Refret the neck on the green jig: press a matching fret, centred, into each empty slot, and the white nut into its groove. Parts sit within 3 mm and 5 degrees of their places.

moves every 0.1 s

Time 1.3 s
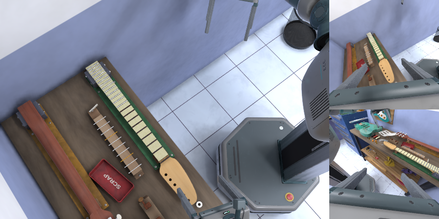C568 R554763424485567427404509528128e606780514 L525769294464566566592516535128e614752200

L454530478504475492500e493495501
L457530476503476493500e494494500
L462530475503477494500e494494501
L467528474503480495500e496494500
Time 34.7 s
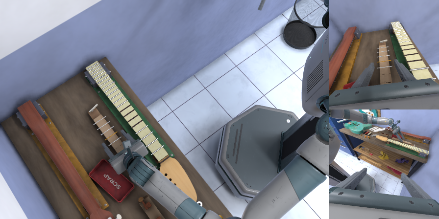C568 R571763460470567432412509548128e640780538 L452820346453564561579500561074e554774257

hold
L501501500500500500460
L501500500500500500460
L501500500500500500460
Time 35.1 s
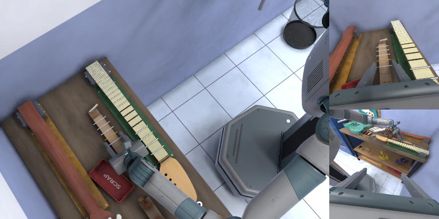C568 R571763460470567432412509548128e640780538 L452821346453564561579500561057e554775257

L501500499500500500490
L501500499500500500490
L501500499500500500490
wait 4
L502493500
L504484502
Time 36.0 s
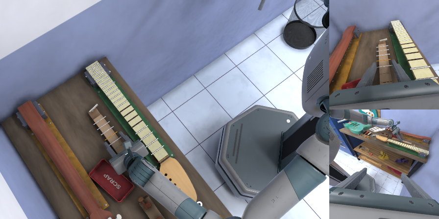C568 R571763460470567432412509548128e640780538 L452820346453564561579500561057e554775257

L511473508
L521467515
L534472524
L542482531
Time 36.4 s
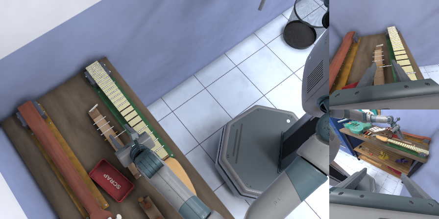C568 R571763460470567432412509547128e640780538 L459811352452564560579501562057e555771254

L543494532
L538502528
L528505520
L518506512e501504501
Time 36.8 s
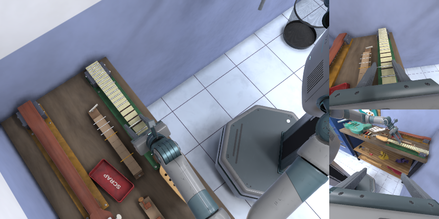C568 R571763460470567432412509547128e640780538 L471811360453564561579500561057e557774254

L509503506
L504501502
hold
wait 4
L501500499
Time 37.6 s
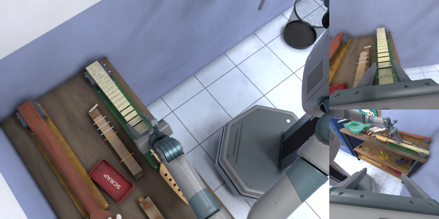C568 R571763460470567432412509548128e640780538 L473812362453564561579500561057e557774254

hold
hold
hold
L500504500
L500510500
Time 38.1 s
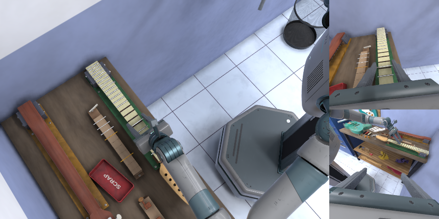C568 R571763460470567432412509548128e640780538 L473812362453564561579500561057e557774254

L500516500
L501518499
L501515499
L501514499
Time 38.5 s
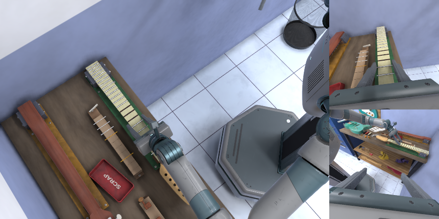C568 R572763460470567432412509547128e640780538 L473816362452562562579501561057e558776254

L501507499
L501501499
L501499499
hold
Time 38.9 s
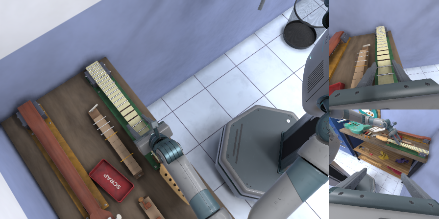C568 R571763461470567432412509548128e640780538 L473816362453564561579501561057e558776254

hold
L501499500500500500517
hold
hold
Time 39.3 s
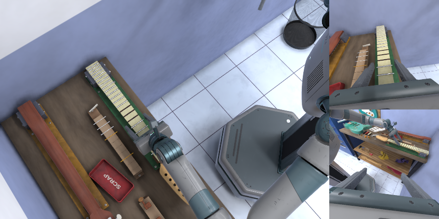C568 R571763460470567432412509548128e640780538 L473816362453564561579501561074e558776254

hold
L500497499
L498491499
L494484498501500500500
L482479496
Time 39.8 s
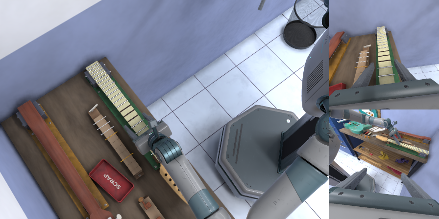C568 R571763460470567432412509548128e640780538 L472814362453564561579500561074e557775254

L468480493
L453487491
L445497490501500501500
L447508490
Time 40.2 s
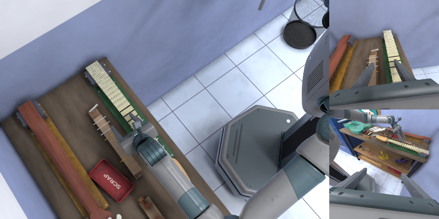C568 R571763460470567432413509548128e640780538 L457809359453563562579500561074e551772259

L455514491
L469516493
L481515495
L492510497
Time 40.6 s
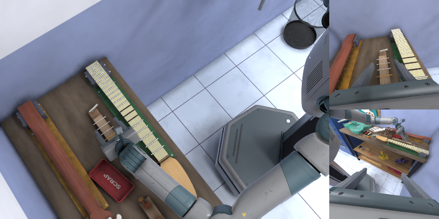C568 R571763460470567432412509548128e640780538 L444814356453563562580500561074e546774266

hold
hold
hold
L501507500
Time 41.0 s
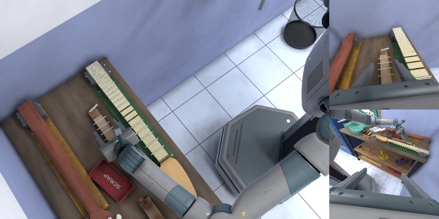C568 R571763460470567432412509548128e640780538 L443816356452563562579500561074e546775267

L501514500
L501516500
L501510500
L501504500
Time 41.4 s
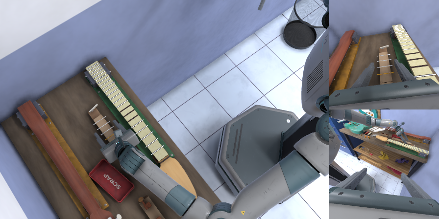C568 R571763460470567432412509548128e640780538 L443821356452563562579500561074e547777267

L502501500500500500460
L501500499500500500460
L501500499500500500460
L501500499500500500490
L501500499500500500490
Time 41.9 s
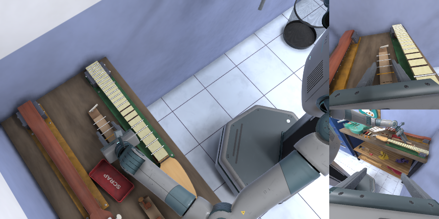C568 R571763460470567432412509548128e640780538 L443821356452562562579500561057e547777268

L501500499500500500490
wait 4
L502493500
L505484501
L514473505
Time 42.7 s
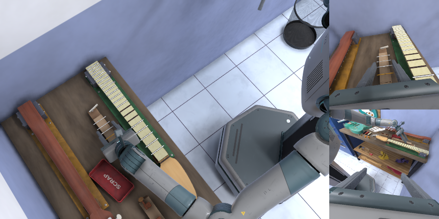C568 R571763460470567432412509547128e640780538 L444818356452563562579500561057e547777267

L525468510
L539472517
L549481521e511495484
L550494522e512501487
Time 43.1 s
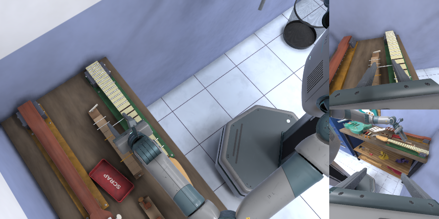C568 R571763460470567432412509547128e640780538 L457810362452563561579501561057e549774262

L544502519e511505491
L532507514
L521506508
L511504504
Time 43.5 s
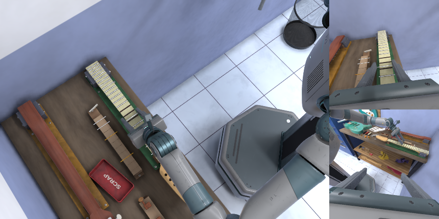C568 R571763460470567432412509548128e640780537 L468812367452563562579500561057e553775259

hold
hold
hold
hold
L501505500
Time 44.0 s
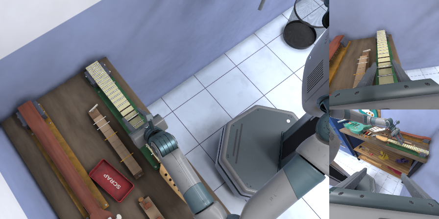C568 R571763460470567432412509548128e640780537 L468812367453563562579500561057e553776259

L501511500
L501517499
L500518499
L501514499
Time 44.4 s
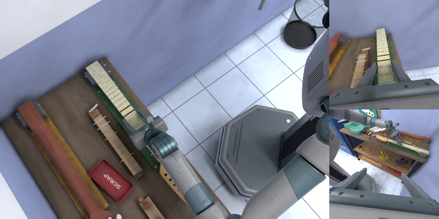C568 R572763460470567432412509547128e640780537 L468816367452561563579500561057e554778259

L501514499
L501508499
L501501499
L501499499498500499500
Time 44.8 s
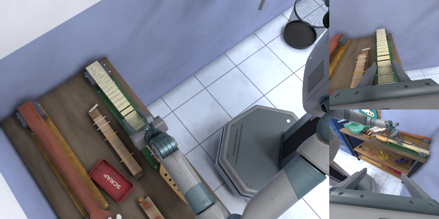C568 R571763461470567432412509548128e640780537 L468816367452561563579500561057e554778259

hold
hold
hold
hold
hold
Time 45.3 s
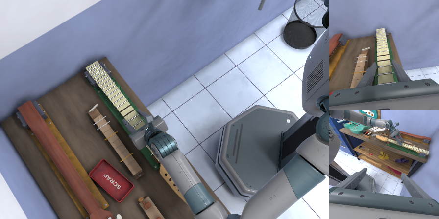C568 R571763460470567432412509548128e640780538 L468816367452562562579500561057e554778259

L501499500500500500517
hold
hold
hold
L499495499
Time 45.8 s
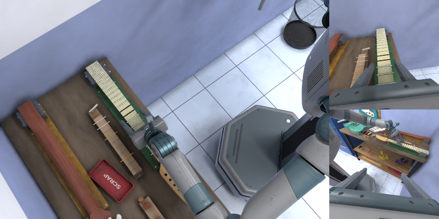C568 R571763460470567432412509548128e640780538 L468816367452562562579500561074e554778259

L497488499
L488481497
L476478494
L461483491
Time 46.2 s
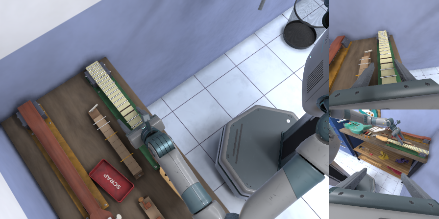C568 R571763460470567432412509548128e640780537 L465811367452562562579500561074e552775260

L448491489501500501500
L445502489
L450512490
L462517492
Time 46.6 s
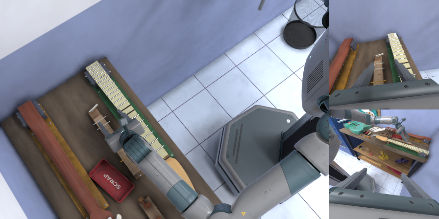C568 R571763460470567432413509548128e640780538 L448810363452562563580500560074e545774267

L476517494
L487512496
hold
L499502499
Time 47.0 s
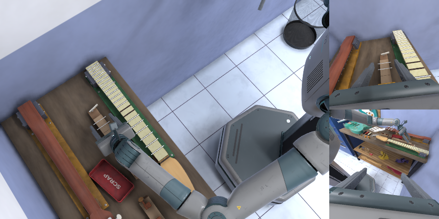C568 R571763460470567432412509548128e641780538 L439815361452561563580500561074e543776272

L501500499
hold
hold
L501506500
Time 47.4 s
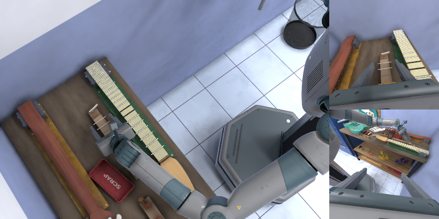C568 R571763460470567432412509548128e641780538 L439816361452561563579500561074e543776272

L501513500
L501515500
L501511499
hold
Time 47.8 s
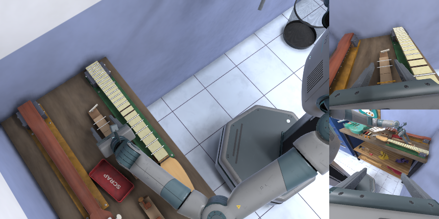C568 R571763460470567432412509548128e641780538 L439821361452561563579500561074e544778273

L502502500500500500460
L501500500500500500460
L501500500500500500460
L501500500500500500490
L501500500500500500490
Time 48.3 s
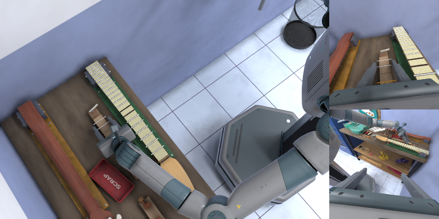C568 R571763460470567432412509548128e641780538 L439821361452561563579500561057e544778273

L501500500500500500490
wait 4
L502492500
L505484501
L513473505
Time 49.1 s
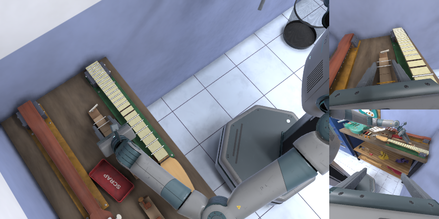C568 R571763460470567432412509548128e641780538 L440818362452561563579500561057e544777272

L525468510
L539473516e507490482
L549481521
L550494521
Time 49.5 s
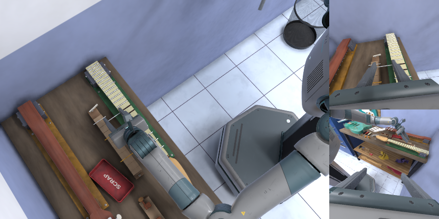C568 R571763460470567432412509547128e641780538 L453810368451561562579501561057e546774266

L544501519
L532507513
L521506509
L511504504
